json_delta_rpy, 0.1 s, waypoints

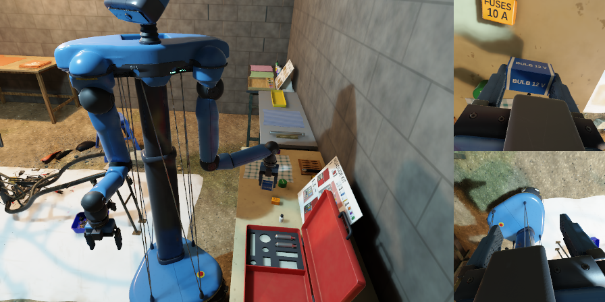R 299 -284 95, 0 0 -100, -34 -94 0, 94. L 116 529 57, 0 0 -100, -57 -82 0, 67. Base. Camera 1156 -131 980, -80 32 -51, 36 93 2

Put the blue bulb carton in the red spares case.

{"right": {"position": {"x": 1.1, "y": -0.3, "z": -0.4}}, "left": {"position": {"x": 65.1, "y": -19.9, "z": 37.7}, "rotation": {"roll": -0.5, "pitch": 0.0, "yaw": -0.1}, "grip": 0.61}, "base": {"forward": -0.3, "left": -0.1, "turn_left": 0.0}}
